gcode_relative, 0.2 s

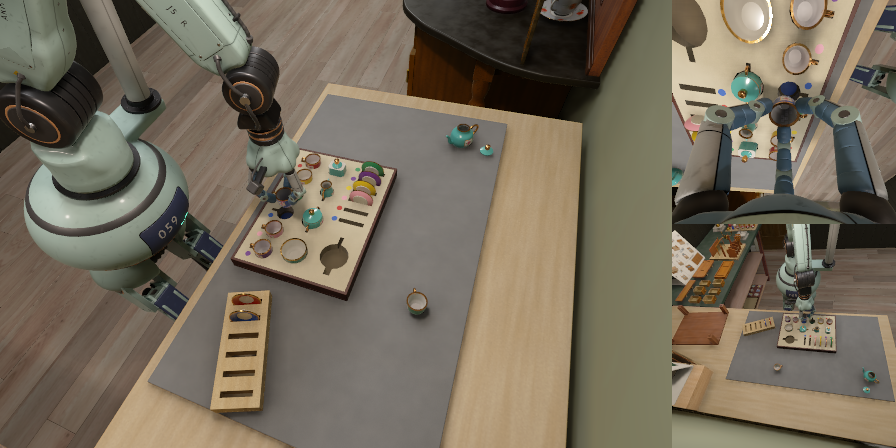R 330 83 98, 0 0 -100, -94 35 0, 30, tips 0 -23 146, 20 12 146, -20 12 146. Base. Camera 660 -344 682, -28 53 -80, 93 36 -8

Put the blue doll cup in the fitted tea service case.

G91 G1 X-6.6 Y-3.3 Z-11.0 A0.0 B-0.1 C0.4 S15.5
